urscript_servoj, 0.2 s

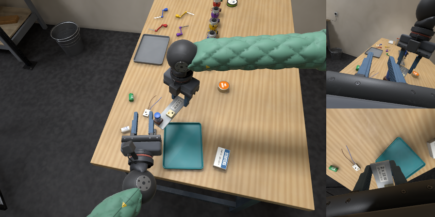R joints 97 25 -99 82 -81 83 -57, 892 -35 158, -1 4 -100, -92 -39 -1, 43. L joints 93 51 -108 117 -24 -40 113, 859 117 226, 88 -48 0, -48 -88 0, 36. Torso joints 655. Camera 525 181 810, 48 -19 -86, -47 -88 -7
servoj([1.6968, 0.4358, -1.7257, 1.4254, -1.4147, 1.4513, -1.0031]) # right
rq_move(155) # right
servoj([1.6283, 0.8909, -1.8874, 2.0423, -0.4252, -0.7046, 1.9805]) # left
rq_move(172) # left
set_torso([0.655])

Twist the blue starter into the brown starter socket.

servoj([1.6445, 0.4509, -1.7339, 1.5218, -1.4537, 1.4236, -1.2172]) # right
rq_move(178) # right
servoj([1.6266, 0.8922, -1.8855, 2.0406, -0.4288, -0.7020, 1.9833]) # left
